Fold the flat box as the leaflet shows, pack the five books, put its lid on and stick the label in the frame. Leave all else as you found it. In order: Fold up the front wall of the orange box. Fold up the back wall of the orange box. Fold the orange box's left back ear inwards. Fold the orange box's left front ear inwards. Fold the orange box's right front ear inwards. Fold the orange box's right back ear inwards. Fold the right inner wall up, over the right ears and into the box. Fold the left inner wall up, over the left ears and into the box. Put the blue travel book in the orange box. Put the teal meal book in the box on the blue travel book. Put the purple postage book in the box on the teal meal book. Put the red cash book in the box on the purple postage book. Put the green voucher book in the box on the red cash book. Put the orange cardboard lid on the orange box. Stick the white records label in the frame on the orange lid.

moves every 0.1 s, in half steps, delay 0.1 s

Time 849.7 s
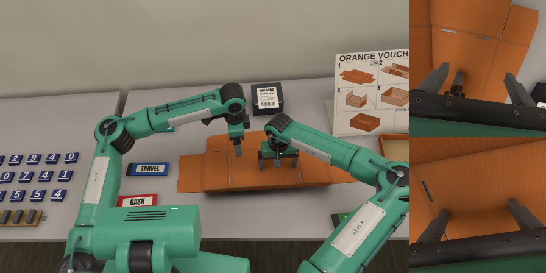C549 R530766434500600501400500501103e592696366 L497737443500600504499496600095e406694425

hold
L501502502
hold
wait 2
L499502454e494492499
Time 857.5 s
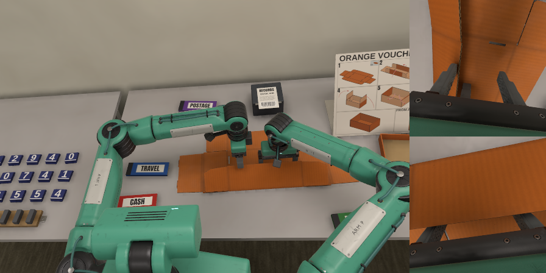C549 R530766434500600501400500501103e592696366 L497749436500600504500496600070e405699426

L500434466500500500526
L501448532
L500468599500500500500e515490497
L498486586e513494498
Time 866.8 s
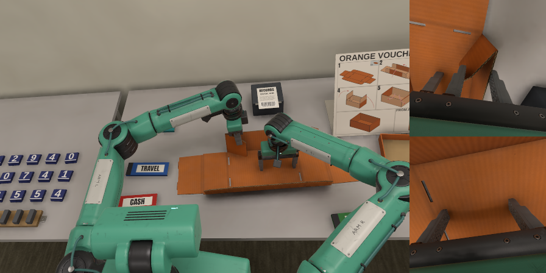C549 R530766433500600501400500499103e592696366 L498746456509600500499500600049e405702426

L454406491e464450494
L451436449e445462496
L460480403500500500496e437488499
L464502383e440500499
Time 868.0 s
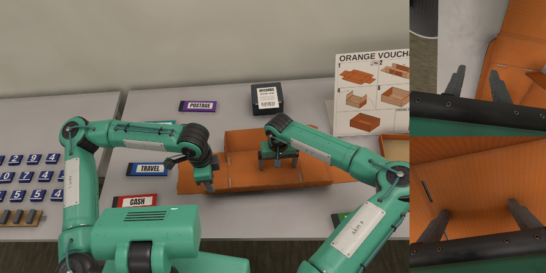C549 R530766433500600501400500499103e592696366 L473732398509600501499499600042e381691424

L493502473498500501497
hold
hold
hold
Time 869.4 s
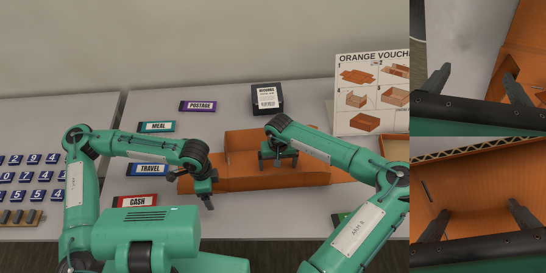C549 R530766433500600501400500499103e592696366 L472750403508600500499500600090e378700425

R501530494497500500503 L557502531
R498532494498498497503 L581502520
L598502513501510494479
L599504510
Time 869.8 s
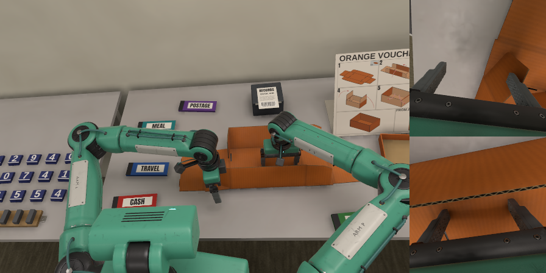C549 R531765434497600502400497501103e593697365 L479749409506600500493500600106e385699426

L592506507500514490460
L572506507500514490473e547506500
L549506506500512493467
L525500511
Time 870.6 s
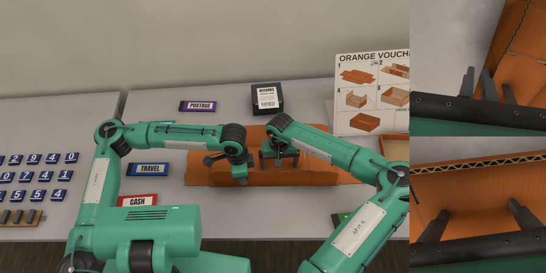C549 R531766434500600501400500500104e592696366 L499750413508600500498501600012e403700426

L497494502502500499527
L494472499
L489446498500500500527
L471416501
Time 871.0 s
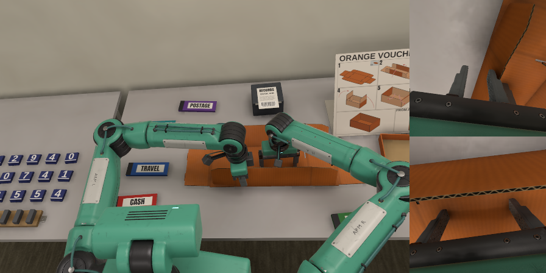C549 R530766434500600501400500500104e592696366 L499748413509600500498500600039e402699426

L453404510501500502531
L452442542501500504500e464470494
L463496579499500508539e477496499
L470524598498500511500
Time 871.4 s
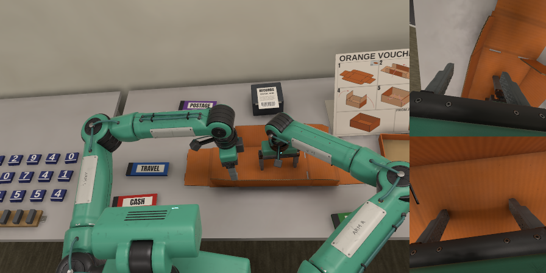C549 R530766434500600501400500500104e592696366 L491731417507600501499500600080e396691425

L474524593501500512500
L481514559
hold
L498500501501500502500
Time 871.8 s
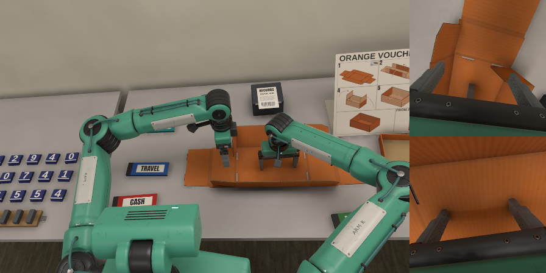C549 R530766434500600501400500500104e592696366 L486736435500600500499500600109e394694426

hold
hold
R498502494
R502478496497502500500
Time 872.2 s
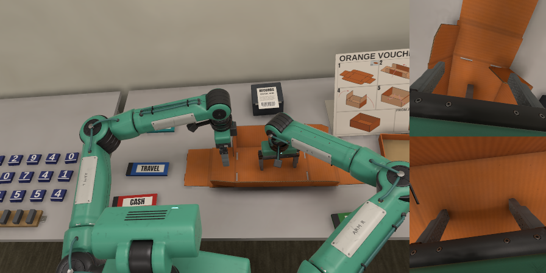C549 R530766434500600501400500500104e592696366 L486736435500600500499500600109e394693425

R525474504500510500500
R547486510501516502500
R539524509
R514550505500504500500
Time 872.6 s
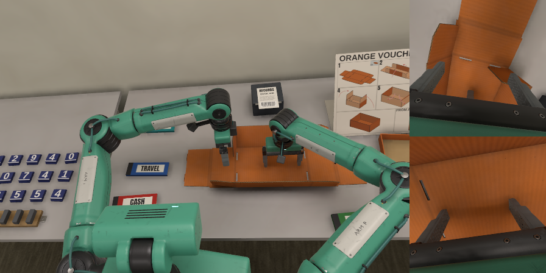C549 R535763435500600500400500506104e594696364 L486736435500600500499500600109e394693425

R498540501
hold
hold
hold
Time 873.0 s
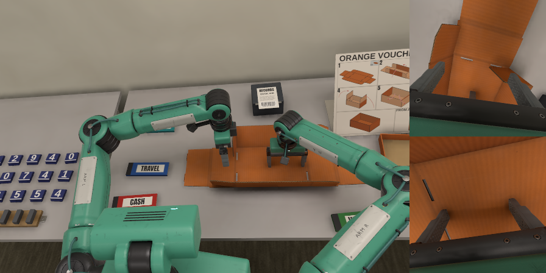C549 R537766435500600501400500508104e594698364 L486735434500600500499500600109e395693426

L486498453499502496477
L471496405500506493460e456498497
L464492385500508493464e452494495
L465492384500508493462e459494495
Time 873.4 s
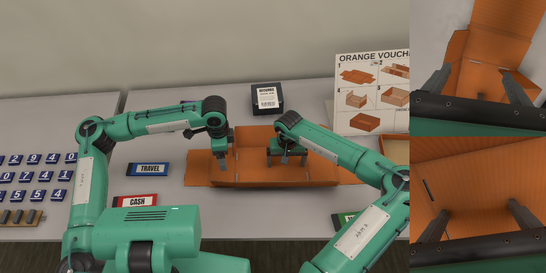C549 R537766435500600500400500508104e594698364 L483735425503600501501499600078e390693425

L464494383497506492500e464494494
L466506391497506492500
L476572433
L491632484497502500524
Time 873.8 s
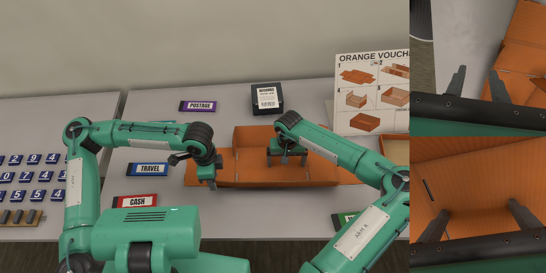C549 R537766435500600500400500508104e594698364 L475735401508600500506499600040e382692424

L500614534
L505556568500500500538e487532502
L513516572
L523518560497500502521
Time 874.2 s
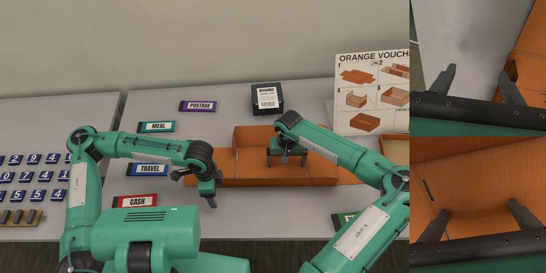C549 R537766435500600501400500508104e594698364 L475754407510600502506498600090e379703426

L544508537
L567498528
L589486514
L599478507496510495480
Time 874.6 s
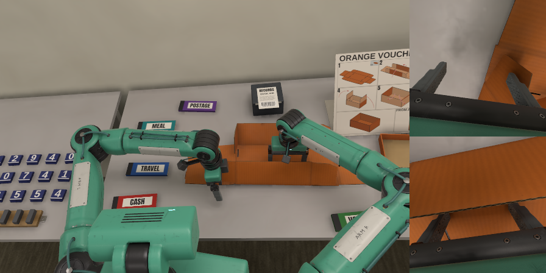C549 R538765437497600502400497509102e595698363 L481753414507600501502499600104e386703426

L593480502e579490500
L574486500499508496460e566488496
L552492500500504497471
L534496503500502497463
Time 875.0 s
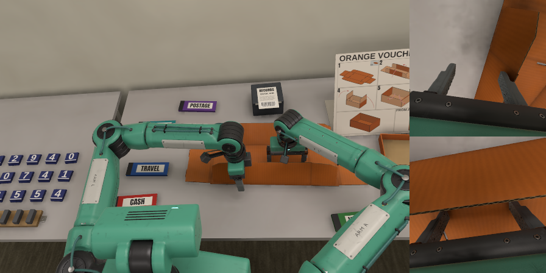C549 R538766437500600501400500508104e594698364 L500750415508600499506500600056e405700426

L520498508
L511500509500500500479
L505500511500500500500
L501500512
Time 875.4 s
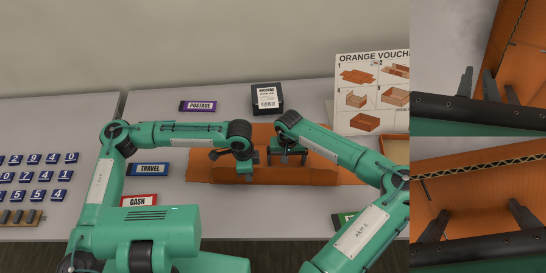C549 R538766437500600502400500508104e594698364 L504750416508600499506500600013e407701426

hold
L500494503502500499527
L494472499
L487446499500500500537
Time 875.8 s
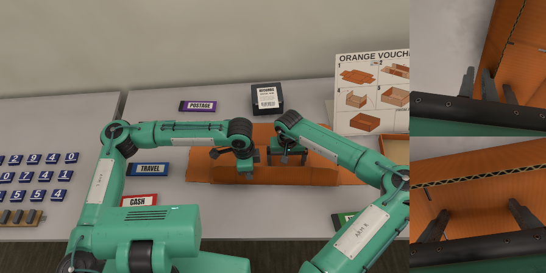C549 R538766437500600502400500508104e594698364 L504749417509600499506500600013e407701426

L471416504
L455406513500500500530
L458446545501500504500e472468496
L470494581501500509539
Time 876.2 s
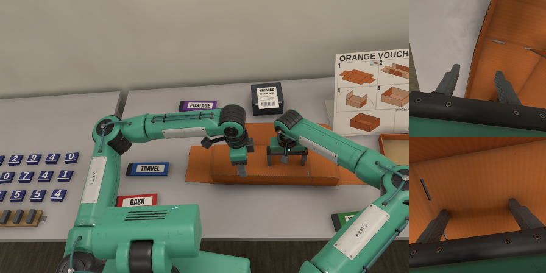C549 R538766437500600502400500508104e594698364 L499734418509600499506500600071e403694425

L478522600501500512500
L480524596501500512500
L486516559500500507500
L494506522
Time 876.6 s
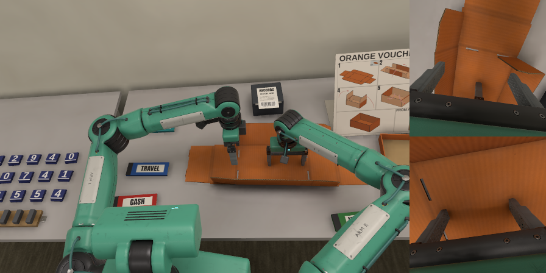C549 R538766436500600501400500508104e594698364 L494735437502600500506500600110e402694425

hold
hold
L483502460509502499478
L466502423516502495460e447488499
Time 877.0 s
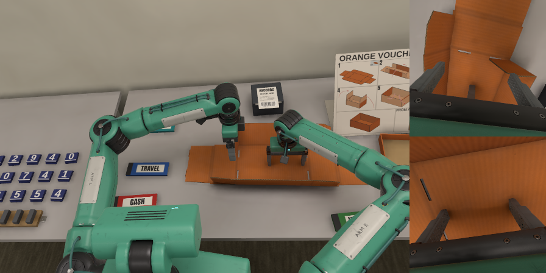C549 R538766436500600501400500508104e594698364 L493736439500600500506500600109e400694426

L456500406517502493466e440484496
L457500407517504493466
L457500407517504493500
L459500406515504494477
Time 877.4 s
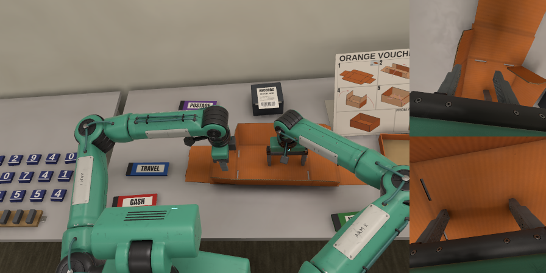C549 R538766436500600502400500508104e594698364 L484736419506599514509485599044e388691425

L458502405515502494500
L461510415517502493497e480480492
L473550466521502495500
L490594520525502497500
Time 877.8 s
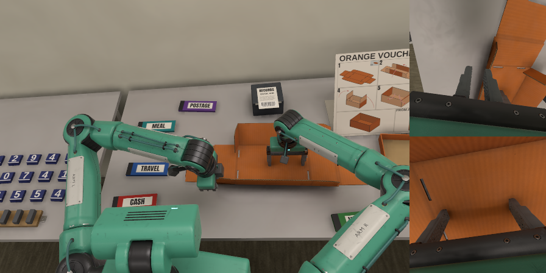C549 R538766436500600502400500508104e594698364 L476737403511596525509474596020e384688424

L500610544516500498500
L504598549
L505562558
L507526567500500500506
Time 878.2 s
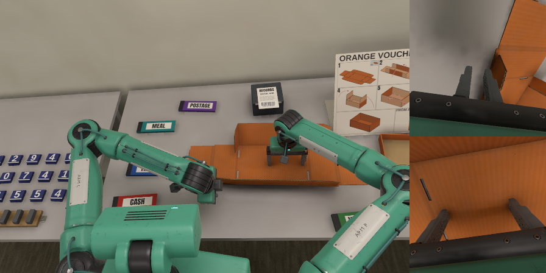C549 R538766436500600501400500508104e594698364 L475757409513592536509463592020e383698426

L514502564496500501500e492502499
L520494555494500502500
L515494531496500501500
hold
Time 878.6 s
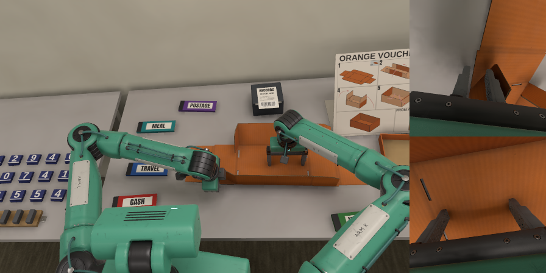C549 R538766436500600501400500508104e594698364 L478760422512594533509465593026e382700426

hold
hold
L516482491481500501540
L529466479462500503540
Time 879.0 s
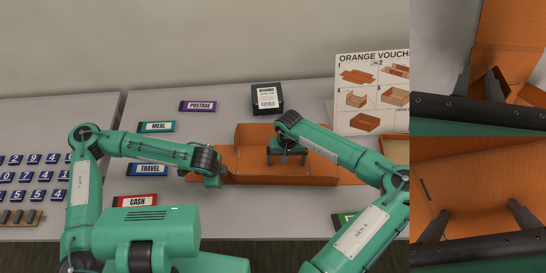C549 R538766436500600501400500508104e594698364 L479760424512594533509466594026e382701426

L538456470458500503540
L541458468464502504540
L554468478474502502534
L567482491486500501491
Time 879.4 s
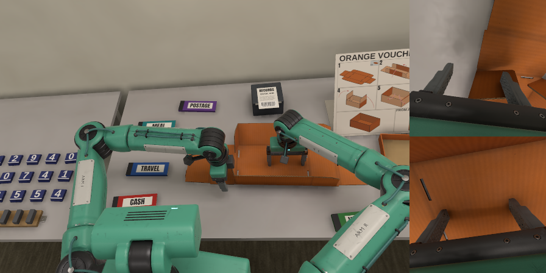C549 R538766436500600501400500508104e594698364 L486752418509599506510493599093e388700426

L570494498493500500500e569494499
L566498499497500500460e565496497
L550500501500500500472
L534500503502500499465
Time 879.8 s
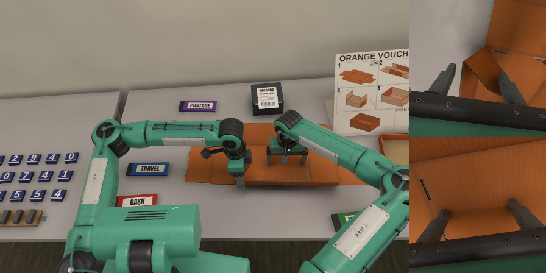C549 R538766436500600501400500508104e594698364 L500749417509600498510501599063e403700426

L517500507
L508502511502500499478
L504502512500500500500
L501500512500500500497
